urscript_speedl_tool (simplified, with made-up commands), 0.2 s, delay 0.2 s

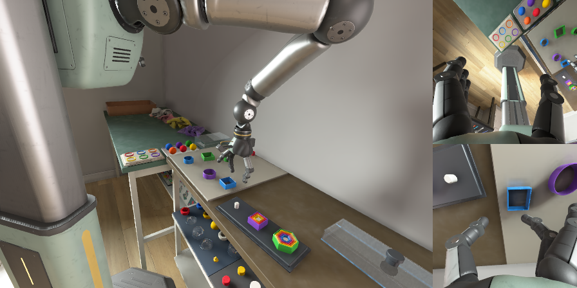R 98 363 637, 0 100 2, -51 -2 86, 59, tips 0 -40 145, 23 102 129, 0 37 147, -23 103 129. L -378 -6 885, 0 100 0, 97 0 -24, 126, tips 0 76 145, 23 -74 147, 0 -74 147, -23 -74 147. Camera 435, 2 36 93, 100 -4 0

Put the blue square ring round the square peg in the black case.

right: speedl(in_tool([0.026, 0.030, 0.032, 0.00, 0.00, 0.08]), a=5)
right: rq_move(134)
right: set_thumb([0.000, 0.000, 0.000])
right: set_index([0.000, 0.000, 0.000])
right: set_middle([0.000, 0.000, 0.000])
right: set_ring([0.000, 0.000, 0.000])
left: speedl(in_tool([0.000, 0.000, 0.000, 0.00, 0.00, 0.00]), a=5)
left: rq_move(0)
left: set_thumb([0.000, 0.000, 0.000])
left: set_index([0.000, 0.000, 0.000])
left: set_middle([0.000, 0.000, 0.000])
left: set_ring([0.000, 0.000, 0.000])
